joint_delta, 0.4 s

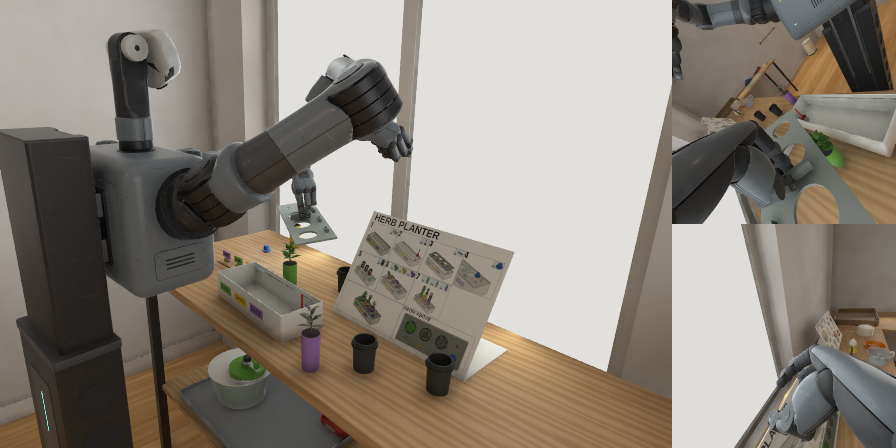R joints 128 82 -99 112 -110 93 -34, 572 -232 451, 70 9 -71, 14 -99 0, 18, tips 17 22 124, 26 70 125, 6 44 75, -13 40 66. L joints 69 43 -54 50 -66 97 76, 610 131 220, 6 -8 -99, 53 85 -4, 1, tips 17 -34 123, 24 -52 125, 6 -53 124, -14 -43 56. Torso joints 657. Camera -349 -885 616, 71 65 -29, 68 -73 3

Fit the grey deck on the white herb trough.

R500501500501500500500499t500500500i500500500m500500500r500500500 L529464484504496563397499t506465483i498521490m500515491r500500500
